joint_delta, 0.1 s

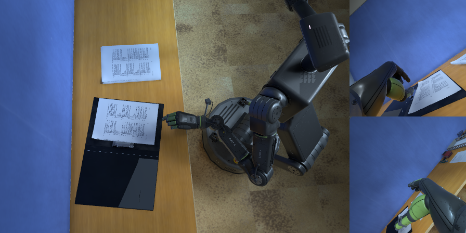R joints 54 41 -10 126 -100 64 -84, 424 -98 1211, 0 100 -9, 100 0 -1, 96, tips 15 -12 123, 21 106 124, 4 106 125, -13 107 122, -28 104 102. L joints -40 24 13 139 -55 -49 78, 340 436 855, 63 51 -59, -47 -37 -81, 6, tips 15 -31 124, 15 -62 125, 6 -44 74, -10 -40 66, -21 -39 59. Torso joints 332. Camera 114 762 2112, 16 -27 -95, -77 -64 6

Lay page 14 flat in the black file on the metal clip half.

done
